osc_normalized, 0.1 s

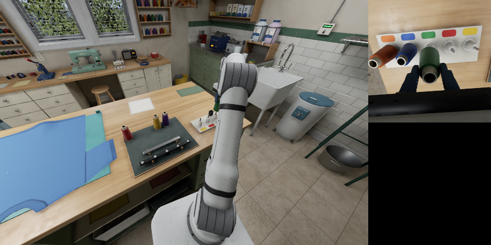R 582 -338 1084, 0 0 -100, -18 98 0, 39. Base. Camera 1 122 1531, 69 -25 -68, -34 -94 0

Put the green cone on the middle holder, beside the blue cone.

[0.000, 0.000, -0.087, 0.000, 0.000, 0.000, 0.38, 0.000, 0.000, 0.000]
